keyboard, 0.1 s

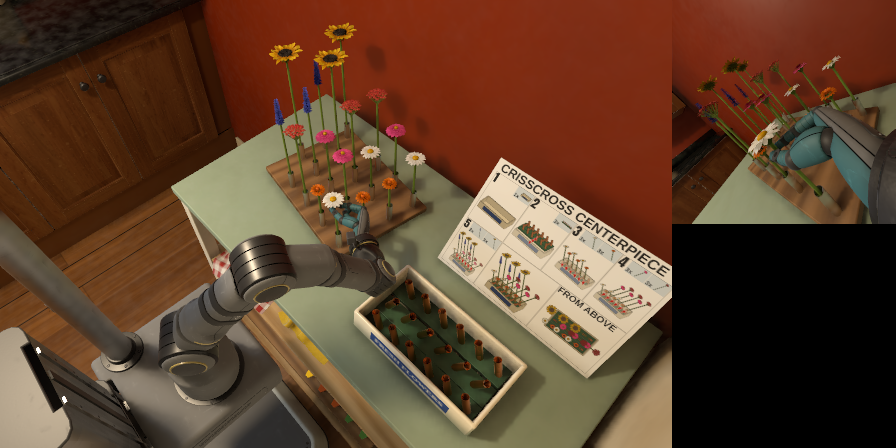R -6 854 658, -78 16 60, 61 3 79, 0, tips 13 31 105, 14 47 106, 5 36 62. Base. Camera 1017, -1 81 58, 100 1 0

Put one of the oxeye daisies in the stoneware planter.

> r3 w1 thumb 1 4 -1 index 1 -3 0 middle -1 0 -1
